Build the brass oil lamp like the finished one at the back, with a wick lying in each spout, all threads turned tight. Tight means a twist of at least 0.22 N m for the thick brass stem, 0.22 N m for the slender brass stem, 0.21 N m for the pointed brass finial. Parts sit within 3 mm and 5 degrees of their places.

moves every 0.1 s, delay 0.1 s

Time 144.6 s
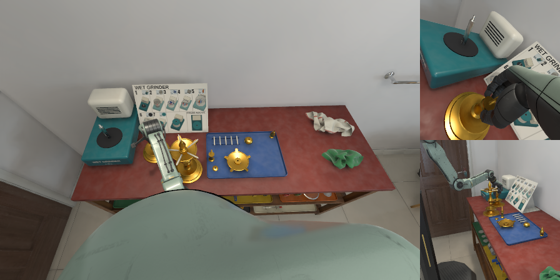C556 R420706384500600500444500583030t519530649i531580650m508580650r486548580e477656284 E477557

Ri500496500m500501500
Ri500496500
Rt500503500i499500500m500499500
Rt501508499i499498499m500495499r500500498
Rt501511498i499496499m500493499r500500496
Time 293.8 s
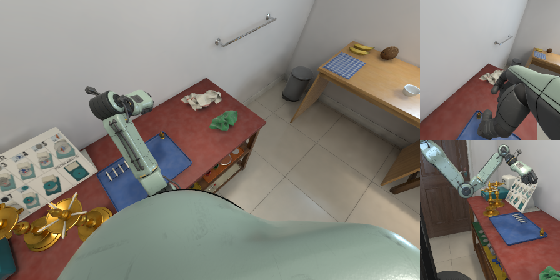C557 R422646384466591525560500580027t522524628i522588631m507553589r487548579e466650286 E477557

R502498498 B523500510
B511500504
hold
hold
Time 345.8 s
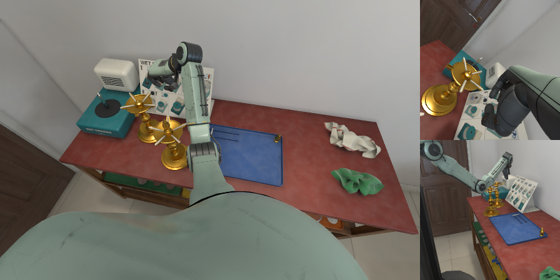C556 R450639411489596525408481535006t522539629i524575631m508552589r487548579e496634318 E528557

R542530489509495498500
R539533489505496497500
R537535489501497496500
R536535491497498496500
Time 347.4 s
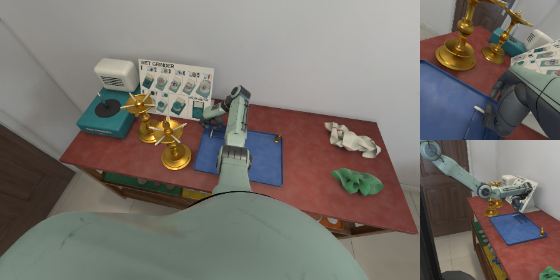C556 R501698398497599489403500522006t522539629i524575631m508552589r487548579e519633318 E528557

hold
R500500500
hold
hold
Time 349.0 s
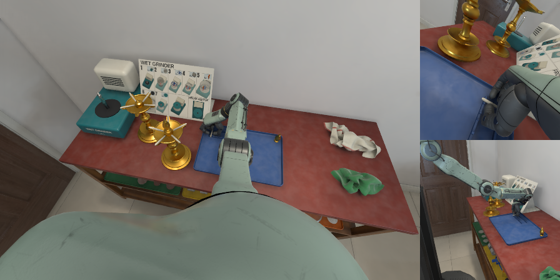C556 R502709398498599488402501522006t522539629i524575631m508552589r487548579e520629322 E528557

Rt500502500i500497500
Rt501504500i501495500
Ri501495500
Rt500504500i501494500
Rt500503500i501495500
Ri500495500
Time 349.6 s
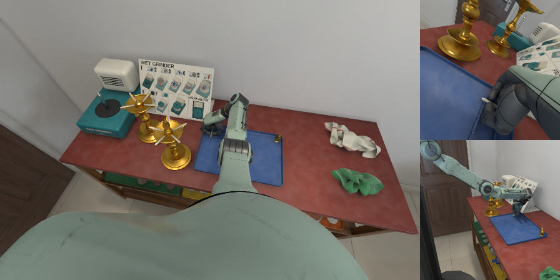C556 R502709398498599488402501522000t523542629i525569631m508552589r487548579e520630321 E528557

Rt500503500i500495500
Rt500504500
Rt500500499i500499499
R500497500t500502498i501497498m500500499r500500499
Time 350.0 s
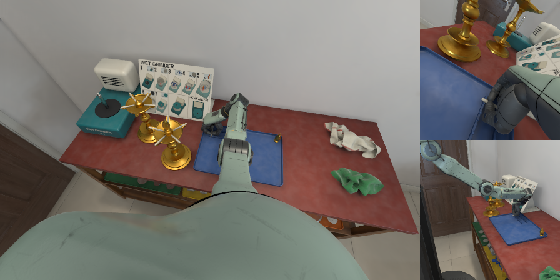C556 R502709398498599488402501522000t522545630i525565632m508552589r487548579e520630321 E528557

R500494500t500503497i501496497m500499496r500500496
R500490500
R500488500t500504498m500500496r500500496
R500486500i501496498m500500496r500500497
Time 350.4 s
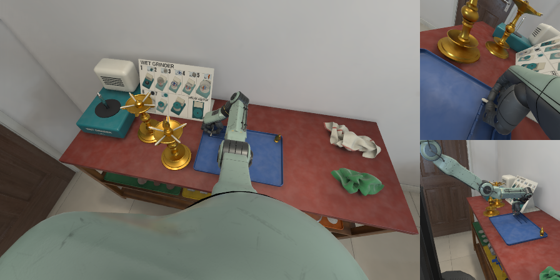C556 R502706398498599488402501522000t522545628i525564631m508552586r487549576e520631320 E528557

R500486499m500500496r500500497
R500492500m500500496r500501497
R500498500
Rm500501497r500501497
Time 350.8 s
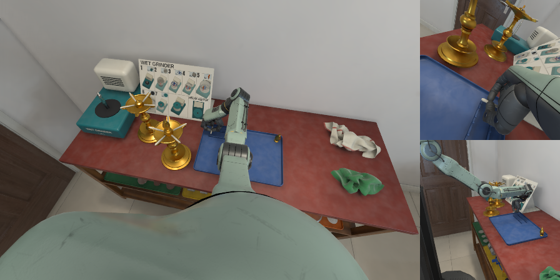C556 R502701398498599489402501522000t522545628i526564631m508552581r487549572e519632319 E528557

hold
R499498500
R496490500t501503499m500501498r500501499
R491482500
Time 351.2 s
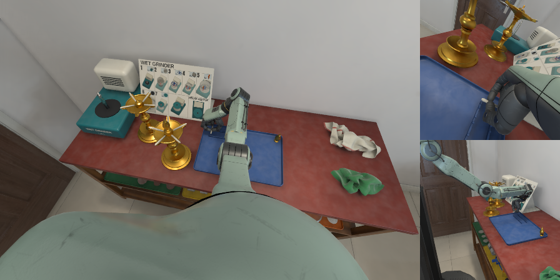C556 R502701398498599488402501522000t522545628i526564631m508553579r487550570e519632319 E528557

R486475500499499500500
R482469501
R478462505499499501500
R475458507499498501500
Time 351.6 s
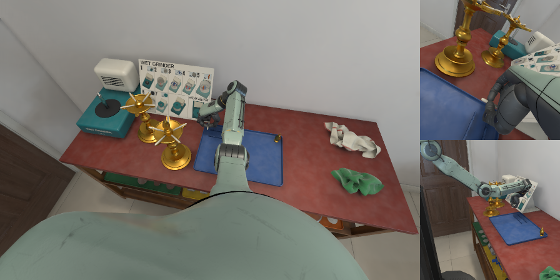C556 R496690398498599488402501521000t522545629i526564631m508554577r487551569e516633319 E528557

R472456510498498500500
R469457511498498500500
R467458512498497501500
R465460511498497501500
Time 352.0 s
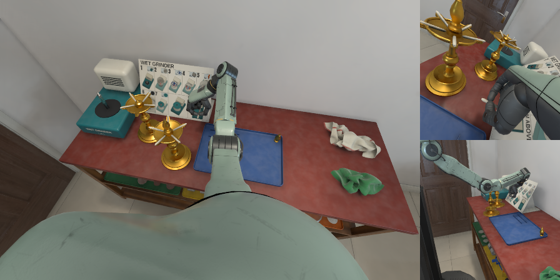C556 R484671402498599486402501518000t522545629i526564631m508554577r487551569e511627325 E528557

R463461508498497501500
R461463504498496501500
R458466500498496501500
R455470495497496500500
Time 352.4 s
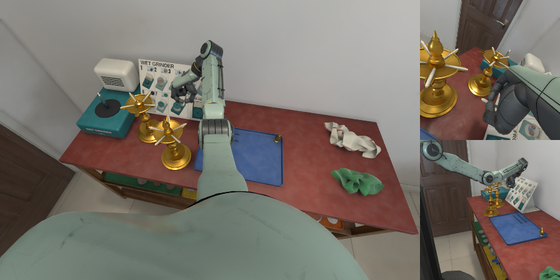C556 R467654405498598483401500512000t522545629i526564631m508554577r487551569e503615333 E528557

R454475490497495500500
R453481486497494501500
R451489482497494501500
R452495480497495501500
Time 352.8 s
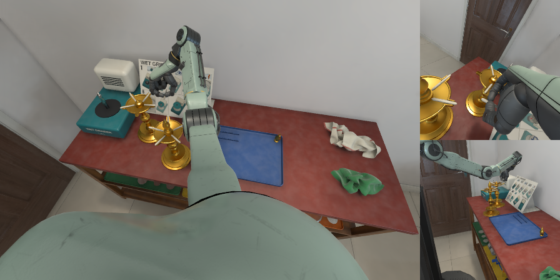C556 R447642401500598478400501505000t522545629i526564631m508554577r487551569e491608335 E528557

R455503479496495501500
R460510480496495500500
R468514484497495500500
R475515488498496501500
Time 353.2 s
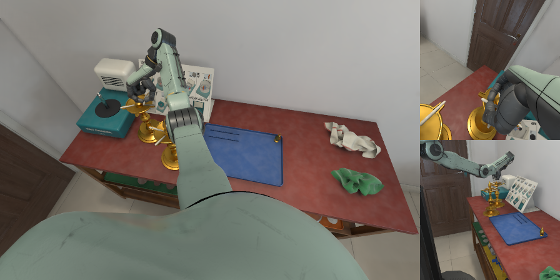C556 R427643392502596473400501496000t522545629i526564631m508554577r487551569e480607333 E528557

R483513492499497501500
R489511496499498500500
R495506499
hold
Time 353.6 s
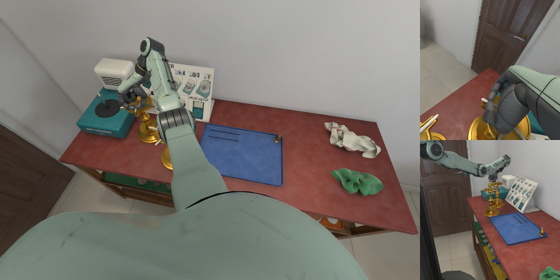C556 R418649388503595470400500491000t522545629i526564631m508554577r487551569e475606332 E528557

hold
hold
R500503499
R499507499
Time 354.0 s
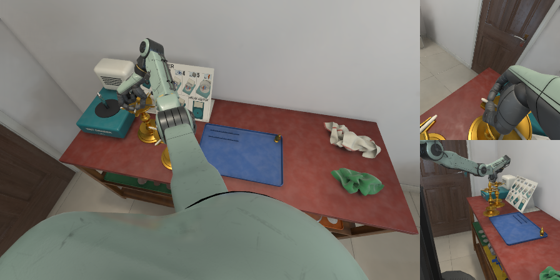C556 R418650388503596471400500491000t522545629i526564631m508554577r487551569e475606332 E528557

R498508499
R499508499
R500506499
R500504500
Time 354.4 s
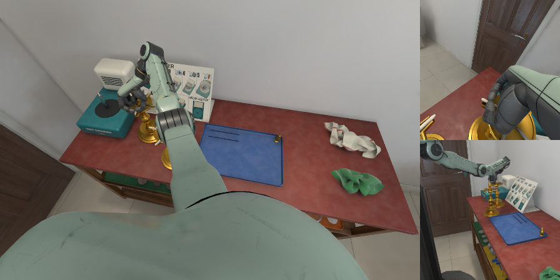C556 R417653388503595470400500491000t522545629i526564631m508554577r487551569e475607332 E528557

R500502500
hold
hold
Rt501502500i500498499
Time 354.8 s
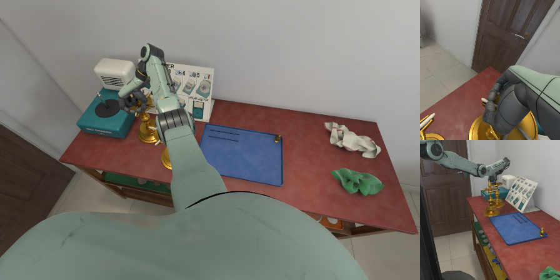C556 R417654388503596471400500491000t522545629i526564631m508554577r487551569e475607332 E528557

R501499500t500501500i500499500
R501498500t500499500i500501500
R500497500
R500493500t500498500i500502500
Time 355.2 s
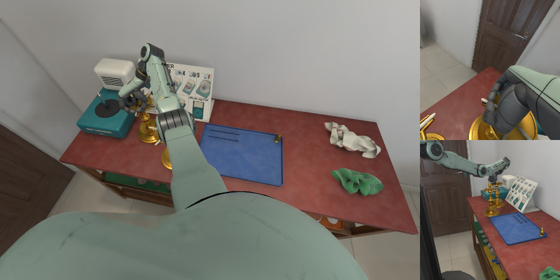C556 R417654388503596471400500491000t523545629i525564632m508554577r487551569e475607332 E528557

R500488500t500497500i500504500m500499502r500499502
R500483500t500494500i499508500m500499506r500498506
R500479500501501500500t500494500i499508499m500499509r500498507
R499473501505501501500t500496500m500499508r500499507
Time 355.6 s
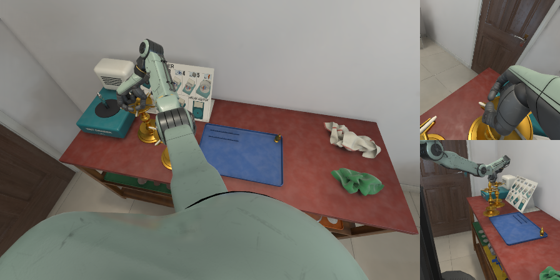C556 R417649388503596471400500491000t522541629i525568631m508553579r487550571e475606332 E528557

R498468503509500502500t500499500m500500506r500500505
R495467511513501503500t500501500i499501500
R492470520516501503500m500500502
R489479531517501503500r500500501
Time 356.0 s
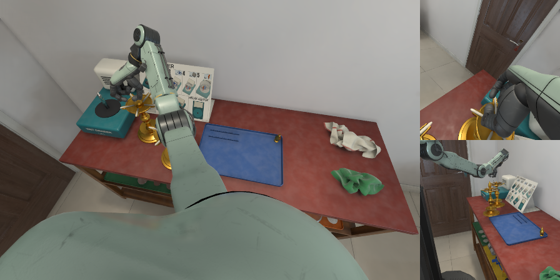C556 R416636391500599484400498493006t522538629i524574630m508552588r487549579e474608331 E528557

R486490539517501503500
R486504543517502502500
R486516542517502500500
R487525535516502499500
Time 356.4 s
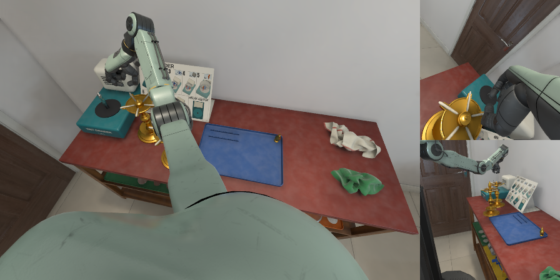C556 R409632410496599512400497494005t522539629i524574631m508552589r487549580e471599334 E528557

R488528528516502499500
R491527520515502500500
R493523513512501500500
R496518508509501500500
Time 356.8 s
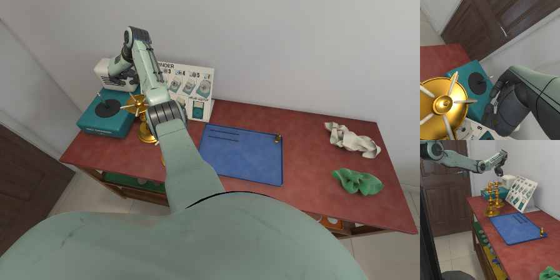C556 R405642422498595531400499496005t522539629i524574631m508552589r487549580e470601332 E528557

R498513504507501500500
R500508501
R500502500502500500500
hold
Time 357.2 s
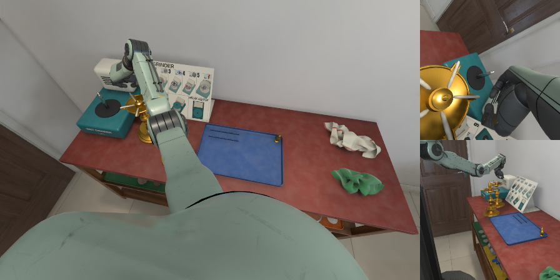C556 R404647425498592540400500497005t522539629i524574631m508552589r487549580e469607329 E528557

hold
R500508501
R500515501499500500500
R501515500
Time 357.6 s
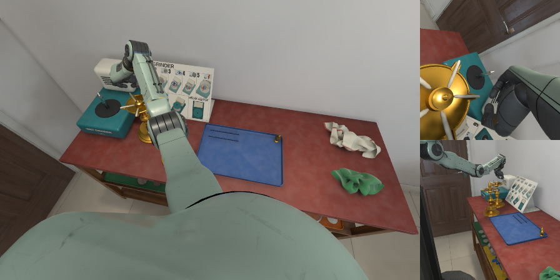C556 R404649425498591541400500497005t522539629i524574631m508552589r487549580e469608329 E528557

R502511499
R503508496
R504504495
R504501496
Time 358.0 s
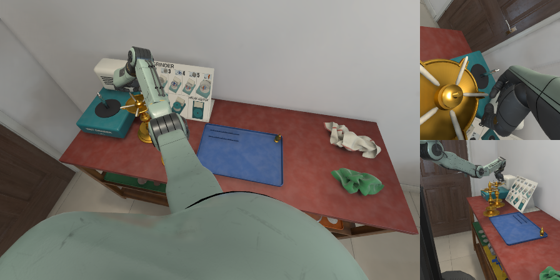C556 R404654424498592540400500497005t522539629i524574631m508552589r487549580e470609328 E528557

R503501497
R502500498
R502501498
hold
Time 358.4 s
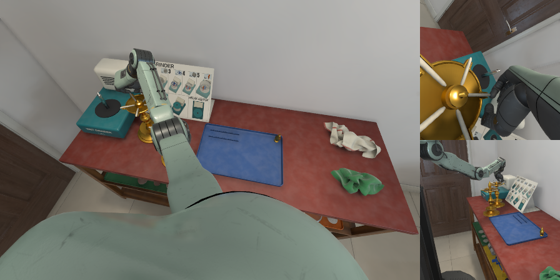C556 R406655423498591540400500497005t522539629i524574631m508552589r487549580e471612327 E528557

hold
hold
R497496503
R495492506
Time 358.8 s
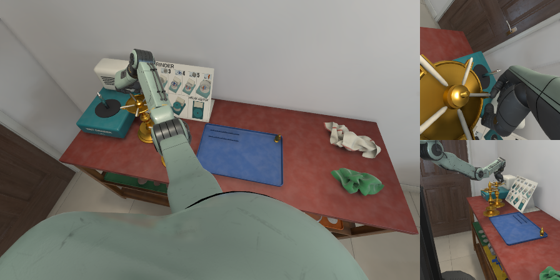C556 R406655422498591540400500497005t522539629i524574631m508552589r487549580e471613327 E528557

R495486505
R497483502500501500500
R500487496500506500500
R502493490500511500500
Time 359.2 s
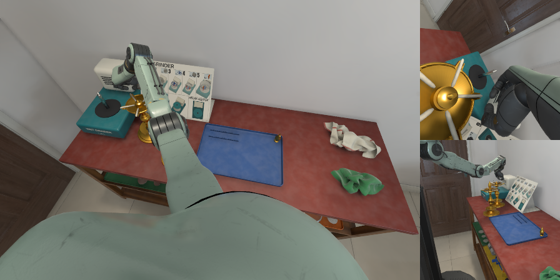C556 R404650424499592540400500498005t522539629i524574631m508552589r487549580e469608329 E528557

R502496486500515500500
R502496484499517500500
R503497484499518500500
R503497484499518500500
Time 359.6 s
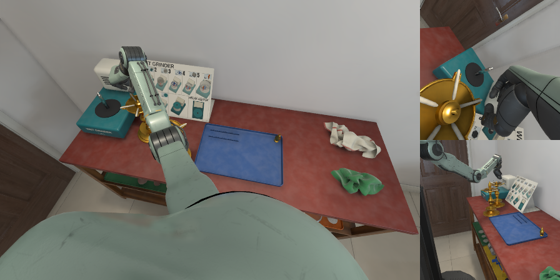C556 R405647419507592539402499519005t522539629i524574631m508552589r487549580e468619322 E528557

R504499484499518500500
R503501484500518499500
R503503484500518499500
R502504484499518500500
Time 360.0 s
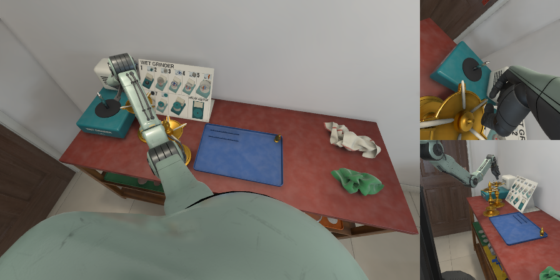C556 R407647412517592535411499545005t522539629i524574631m508552589r487549580e466627314 E528557

R503505485499517500500
R503505486500516500500
R502505488500514500500
R502505490499511499500
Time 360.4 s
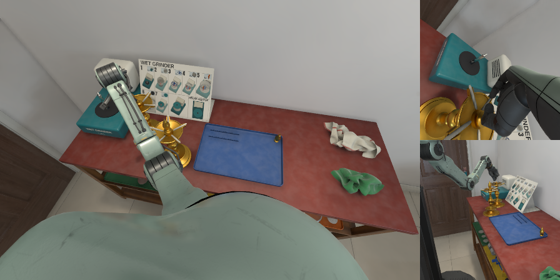C556 R409648405525593528426499567005t522539629i524574631m508552589r487549580e464632307 E528557

R501504493499508499500
R501503495500506500500
hold
hold
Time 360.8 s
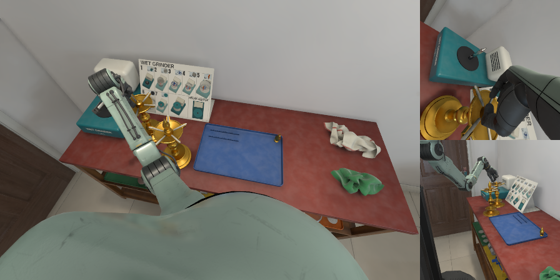C556 R410650401528593524436500577005t522539629i524574631m508552589r487549580e462634305 E528557

hold
hold
R500506499
R500511499499500499500
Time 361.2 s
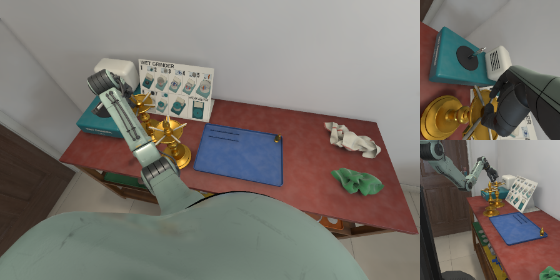C556 R410651401528593524436499577005t522539629i524574631m508552589r487549580e462634305 E528557

R500512499
R500509499
R501506498
R502502497
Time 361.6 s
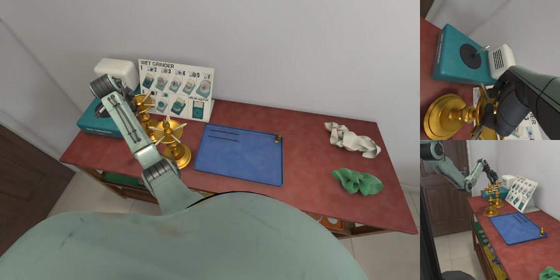C556 R410655400529593523436501577005t522539629i524575631m508552589r487549580e463635303 E528557

R502502496i500499500
R501502497
R501502498
R501501498
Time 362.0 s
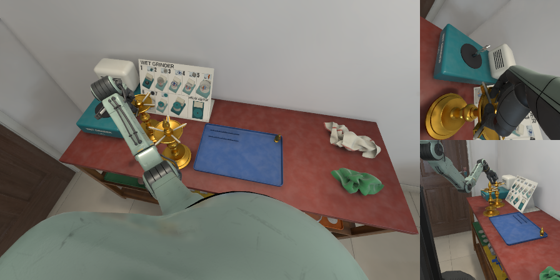C556 R410656399529593524436500577005t522539629i524574631m508552589r487549580e463636303 E528557

hold
hold
hold
R499500502
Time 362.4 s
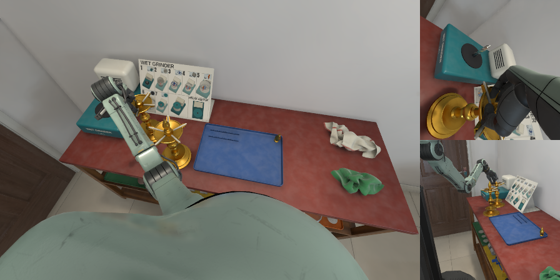C556 R411656399529593523436500577005t522539629i524574631m508552589r487549580e463636302 E528557

R498497504
R498490504
R500483503
R509479504498500503500
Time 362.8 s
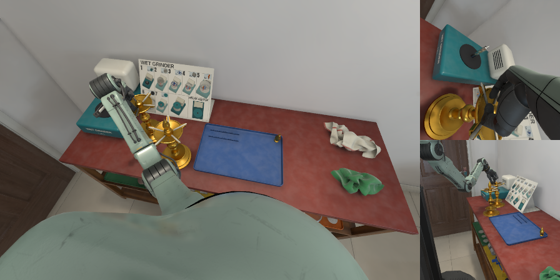C556 R410652400529593523436501577005t522539629i524574631m508552589r487549580e462634304 E528557

R518479507496501506500
R527479511493503509500
R531479513491503510500
R532482514491503511500
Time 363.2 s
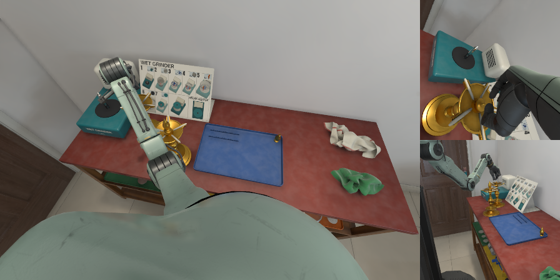C556 R418644403520597515438500579005t522539629i524574631m508552589r487549580e466632309 E528557

R531486513492503511500
R528491511493503509500
R523495509494503507500
R517499507496502506500
